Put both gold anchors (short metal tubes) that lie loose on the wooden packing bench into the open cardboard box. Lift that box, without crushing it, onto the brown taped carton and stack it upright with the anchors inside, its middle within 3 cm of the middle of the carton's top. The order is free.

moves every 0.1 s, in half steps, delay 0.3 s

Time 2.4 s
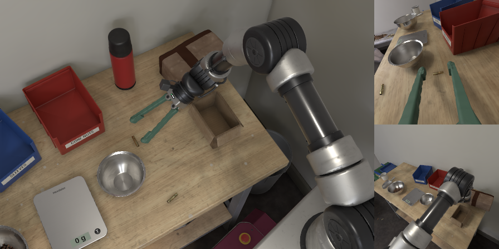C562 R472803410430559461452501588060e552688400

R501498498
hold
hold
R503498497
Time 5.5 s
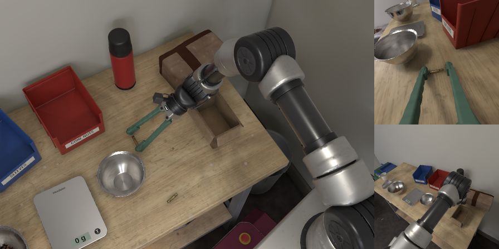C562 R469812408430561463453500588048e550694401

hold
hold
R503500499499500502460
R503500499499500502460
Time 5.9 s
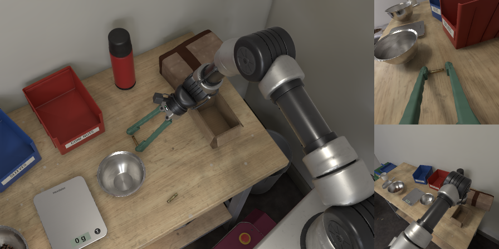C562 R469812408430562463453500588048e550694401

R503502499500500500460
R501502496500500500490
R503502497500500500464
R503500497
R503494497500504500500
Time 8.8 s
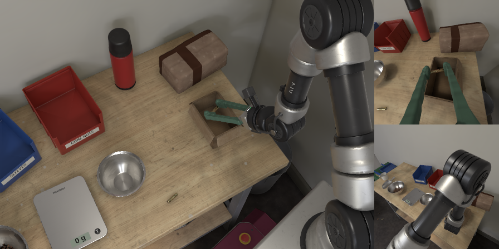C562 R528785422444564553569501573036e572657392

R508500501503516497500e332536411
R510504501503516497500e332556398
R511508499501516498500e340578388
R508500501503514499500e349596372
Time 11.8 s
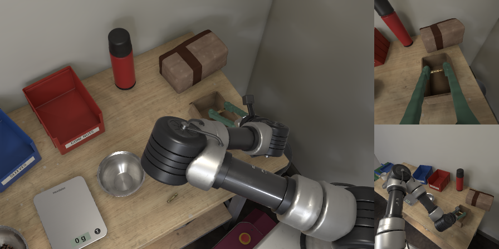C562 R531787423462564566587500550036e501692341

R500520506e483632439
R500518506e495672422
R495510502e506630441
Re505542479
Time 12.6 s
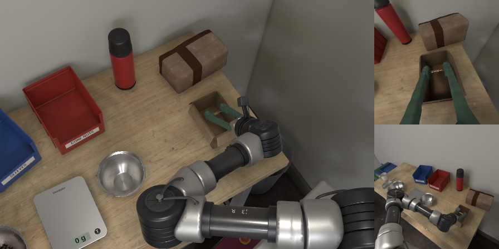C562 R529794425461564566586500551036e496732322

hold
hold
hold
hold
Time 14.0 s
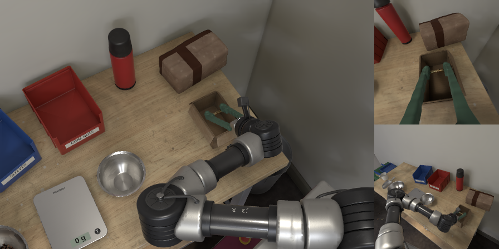C562 R529794425461565565586500552036e497732322

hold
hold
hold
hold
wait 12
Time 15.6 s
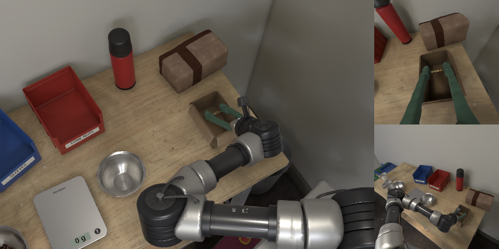C562 R529794425461565565586500552036e497732322

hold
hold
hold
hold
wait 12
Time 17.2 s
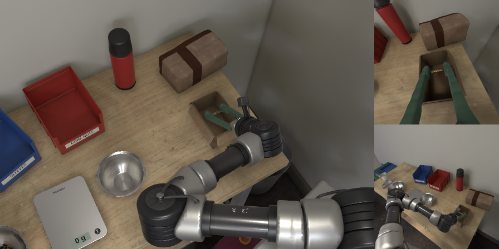C562 R529794425461565565586500552036e497732322

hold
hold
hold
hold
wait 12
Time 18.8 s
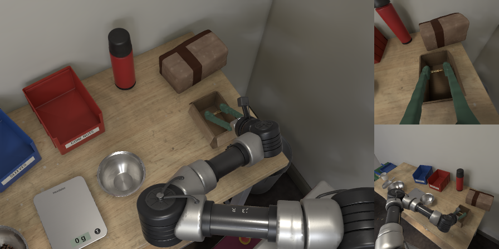C562 R529794425461565565586500552036e497732322

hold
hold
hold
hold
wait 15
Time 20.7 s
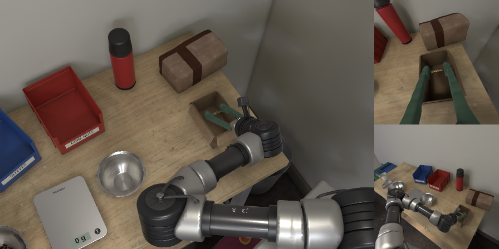C562 R529794425461565565586500552036e497732322

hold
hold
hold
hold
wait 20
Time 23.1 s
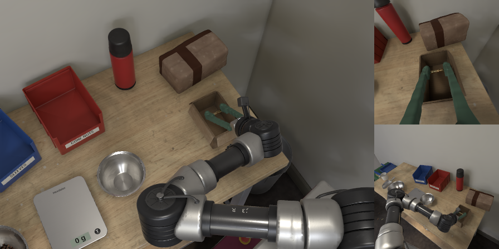C562 R529794425461565565586500552036e497732322

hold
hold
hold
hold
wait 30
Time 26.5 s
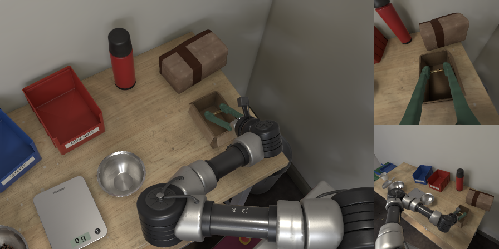C562 R529794425461565565586500552036e497732322

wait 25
R506490494500500500510
R508478488498498499505
R510464476494496498500
R510454465491494495518
R496462450488492492500e493446477
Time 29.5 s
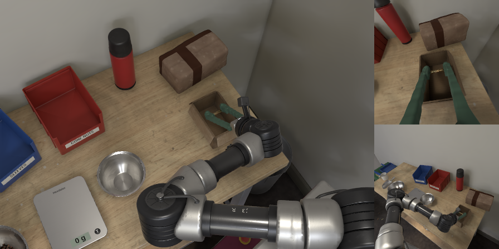C562 R529793425461565565586500552046e496730322

R478478433482492490500e495452447
R464492420479492487500e495448422
R455500410478492484500
R451508407480492485500e510452404
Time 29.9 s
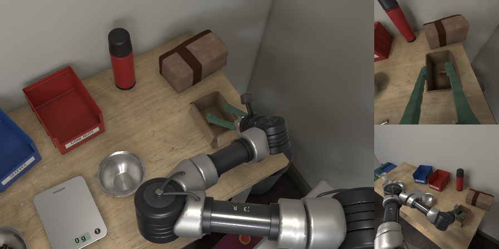C562 R529785416461571558583500556060e495719316

R450510407485490488500e515468406
R453520410492490493500e520488412
R452526412495492496500e524500411
R452530412499492502500e529520409
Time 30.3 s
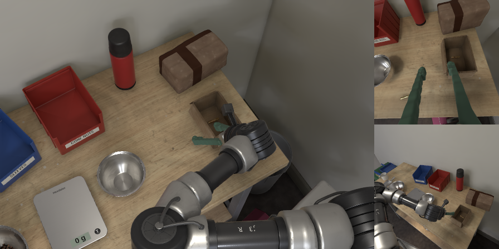C562 R518785397466583544579500561060e497708293

R455536417504492506500e533534416
R458544424504490506500
R461552434503490503500
R471558454502492501500e515550475
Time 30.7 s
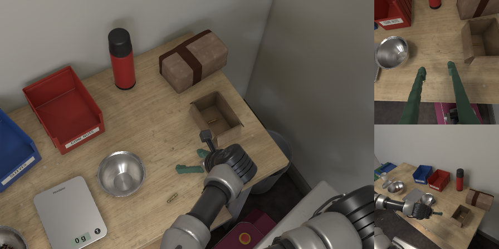C562 R507792378464584540575500566060e505710268

R483558471498492499500e499554504
R491546484e488540523
R496526494498496499500e483524530
R501514496
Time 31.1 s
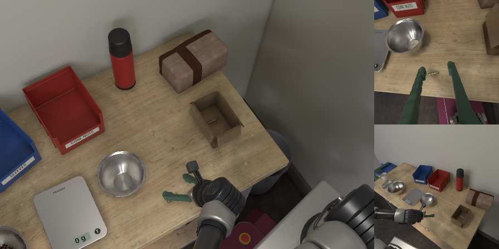C562 R500802366461583541571499570060e512717257

hold
hold
R503498499
hold
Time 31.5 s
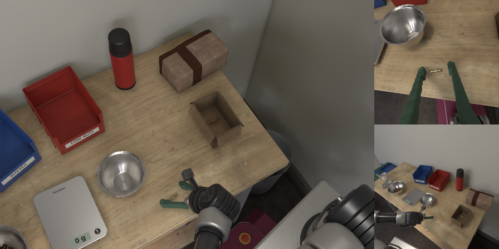C562 R498809364460583538569500573060e512724256

hold
R501498498
hold
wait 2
R501500498
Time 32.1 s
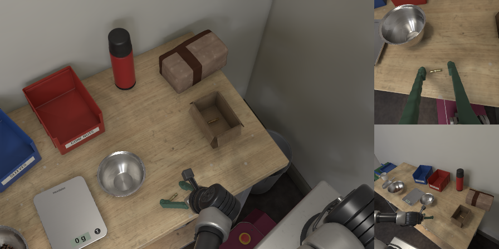C562 R498809365460583538569500573060e512723257

R501504498
R501508498500502500500
R499510496
R499510496498502499491
R499510496
R501510498
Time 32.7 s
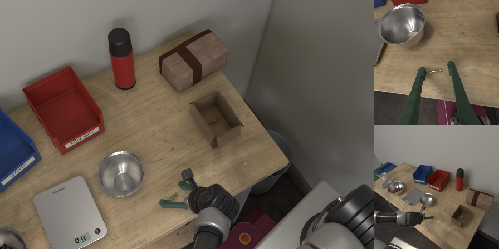C562 R498810365460583538569500572060e512724257

R501510498
R503498499
hold
hold
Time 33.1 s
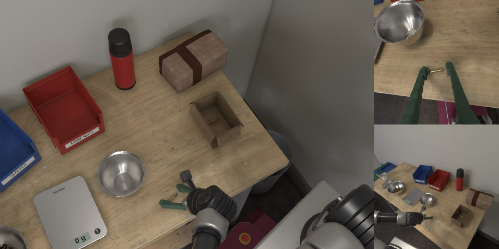C562 R497812364461584538570500571051e512724257

hold
hold
hold
R501500498500500500460
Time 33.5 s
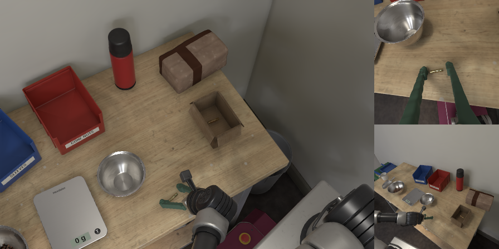C562 R497812364461584538570500572051e512724257

R501500496502500501460
R503502497501500503460
R503502497499500502463
hold
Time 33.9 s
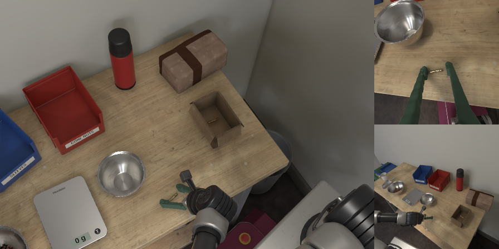C562 R497812365461584538570500571037e512724257

hold
hold
R503492497
R505480498500502500500
R505456504502504501500
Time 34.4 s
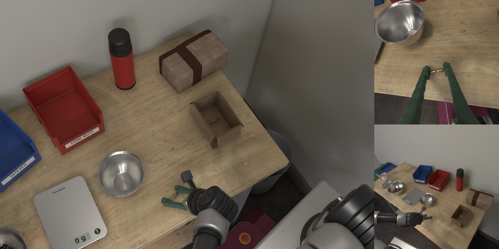C562 R497812364460583538570500572036e512725257

R504438512503506503500
R504430533503508503500e471454543
R502430556503508503500
R503432573505508504500
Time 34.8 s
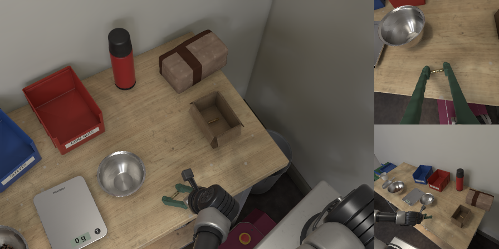C562 R498805365461583540571500570036e511716257

R506442580505508504500
R512444582505508504500e458478598
R520448585505508504500e462484605
R532460587505508504500e464498610
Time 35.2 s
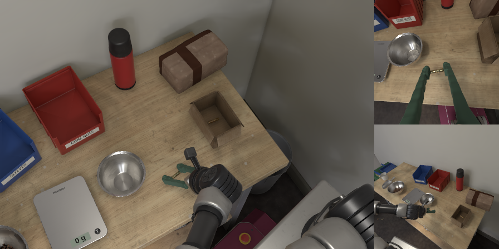C562 R498791379461581544575500566036e505707269

R542468588505508504500e467504615
R554486584505508504500e471516617
R563498581505510504500e477530621
R569512570505510504500e484546609
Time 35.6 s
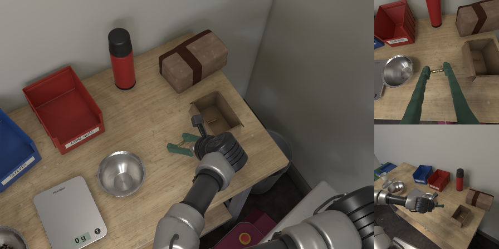C562 R502781396462579548579500562036e500704284

R574524561505508504500e489552606
R570526549505508504500e497550596
R560520540503506503500
R545524524502504501500
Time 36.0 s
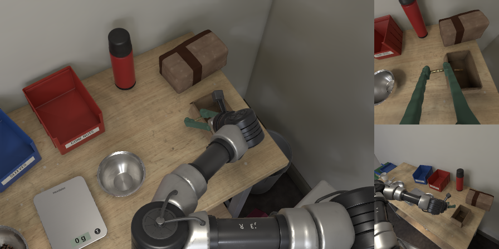C562 R517782415464576554583500556036e495711312

R526506511502504501500e504524527
R514502503e501518509
Re501508504
hold
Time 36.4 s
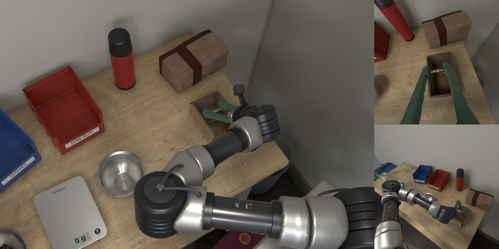C562 R528786423464574557585501552036e495718324

hold
hold
hold
hold
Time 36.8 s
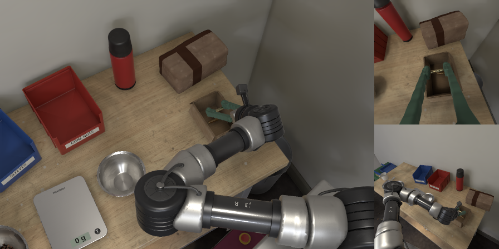C562 R529786423465574557586501552036e495718324

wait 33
R501508503
R499520508
R497536514501502498500
R495552520e504542512
R492564523e507552517
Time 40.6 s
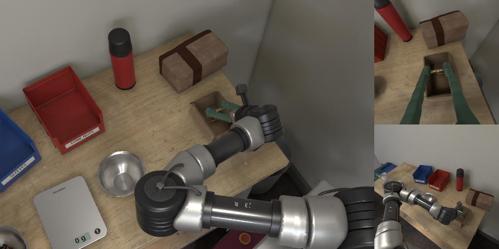C562 R529788424465574557586500552036e495720325

R490570522e508550520
R489556520e509540518
R493546514e507532515
R497532508e507524515
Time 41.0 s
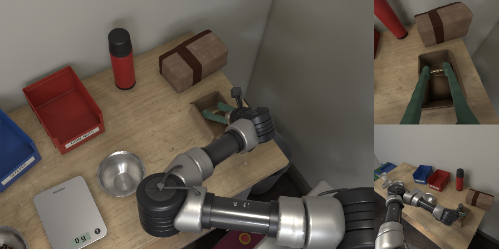C562 R527798428466574558586500551036e496727326

R498520506500500500510e506518513
R500510500498500499506e503508510
hold
hold
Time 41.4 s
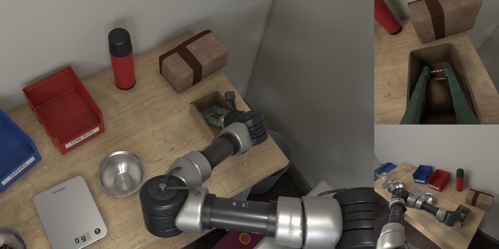C562 R525810432466574558586499551036e498735328

hold
hold
R506490496
R507478492
R510458484
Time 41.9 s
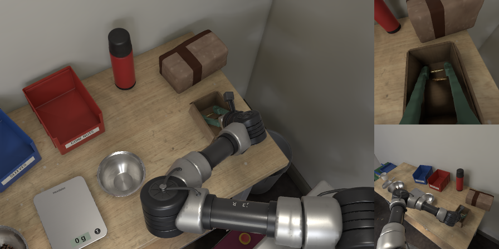C562 R525810432466575557586500551042e498735328

R514440477e494464498
R517426474501500503500e493458496
R519422470e494452494
R507434467e492450480
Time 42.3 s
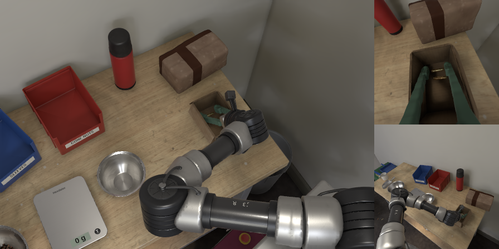C562 R526804430466575558586500551042e497729327

R493454466501500503504e493466466
R478480461e494484449
R467496459504500501500e499498441
R471504467504500501500e500504449
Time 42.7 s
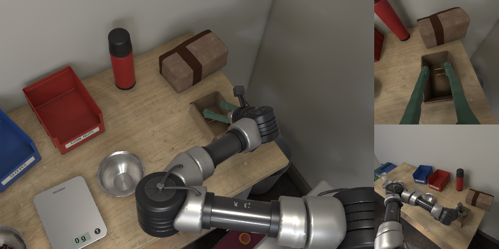C562 R528789424465574558586500551043e495719321

R482504477
R493502489
hold
R503500499
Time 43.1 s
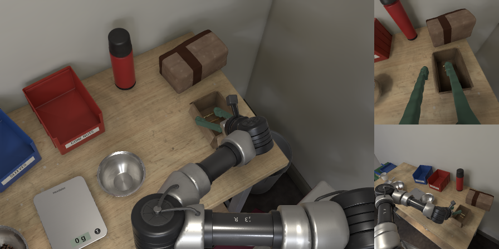C562 R522788416465572560586500551046e495718309

hold
hold
hold
R502506501
R501516503499500502488
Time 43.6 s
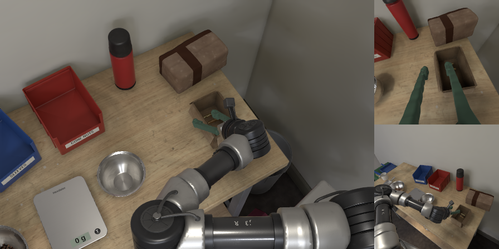C562 R521788416465572560586500551046e495718308

R501528504
R497536508e500534513
R497540508e501538511
R498538506e502538511
R499530504e502526513
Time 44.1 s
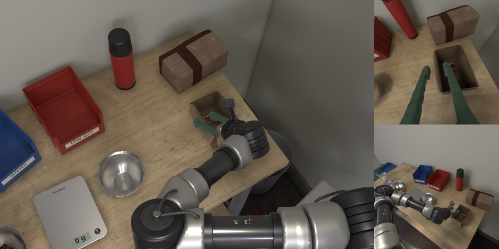C562 R520793417464572560586501551034e495723310

R499520502
hold
hold
R503500497500500500478
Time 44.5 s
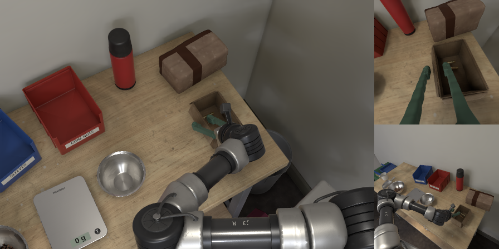C562 R519800419464572560586501551034e496729310

hold
hold
hold
hold
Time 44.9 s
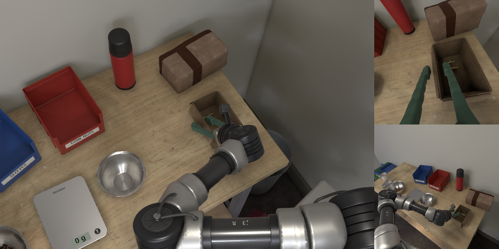C562 R519801419464572560586501551022e496729310

R503498499
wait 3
R503490499
R503480499
R501464503500498500500
R498448512e497468522
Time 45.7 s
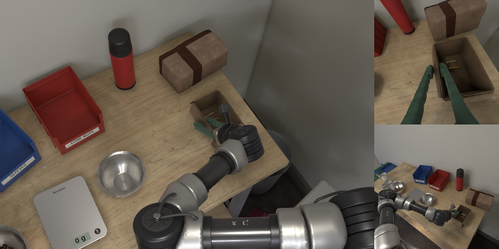C562 R519801419464572560586501551015e496728311

R493436527500496500500e497458535
R488430540
R487432550500498500500
R485434556502498501500e505454554
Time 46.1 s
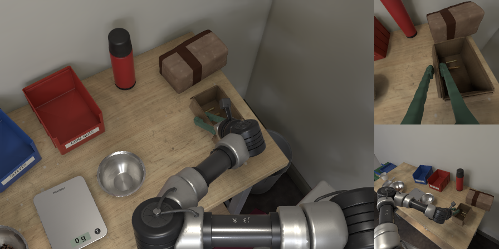C562 R518792421464572559585501552015e495720314

R482438559502496501500e506466555
R480440563e508468556
R481450568500498500500e511474561
R480458571502496501500e513490568
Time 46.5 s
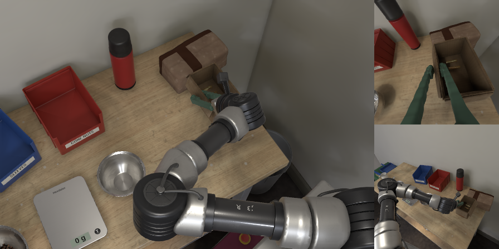C562 R515777433462572558584500554015e495707323

R478476577e515506575
R477492581502498501500e518512578
R478508577500498500500e520524579
R480518571499496502500e520538577
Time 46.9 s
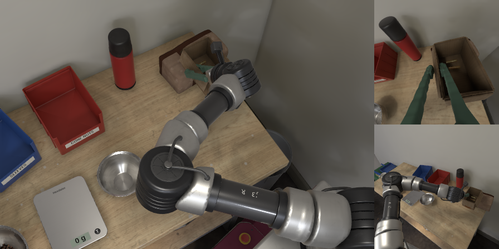C562 R510767448461572557583500556015e498702335

R484522558e519540568
R490526541502498501500
R493522521502498501500
R498520506502498501500
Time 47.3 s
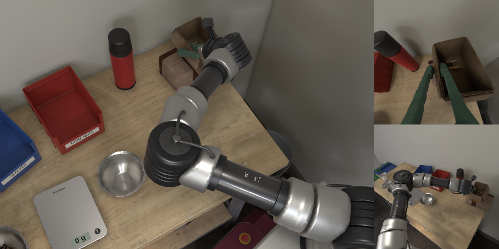C562 R505770466460572556581501558015e502705349

R503510499
hold
hold
hold
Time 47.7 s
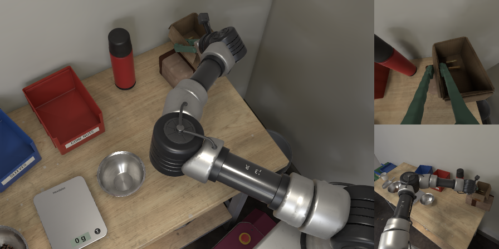C562 R503774470459572556581500559015e503708352

R503498499
hold
R503502497
R503504497
R503506497
R503508499
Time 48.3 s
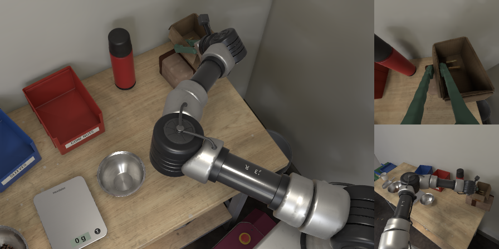C562 R503775471459572556581500559015e503708352

R503508499
R503506497
R503506497
R503506497e506524515
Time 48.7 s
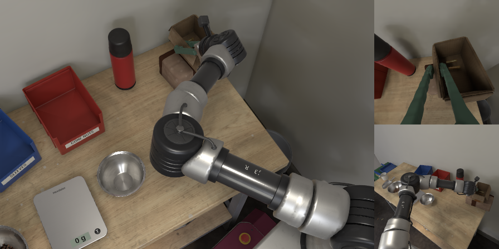C562 R503776471459572556581500559015e503709352

R503498497e506514515
Re507508517
hold
R503500497
